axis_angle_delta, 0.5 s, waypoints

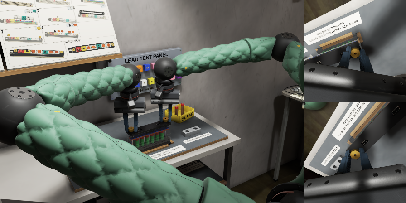R 734 -97 128, 0 0 -100, 71 70 0, 23. L 761 55 128, 0 0 -100, 70 71 0, 23. Camera -71 626 656, 72 -58 -39, -64 -77 -3

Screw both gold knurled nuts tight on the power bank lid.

right position: 0.0 -0.1 0.1; rotation: 0.00 0.00 -1.00 61.6; gripper: 1.8
left position: 0.0 -0.1 0.0; rotation: 0.00 0.00 -1.00 61.2; gripper: 1.8
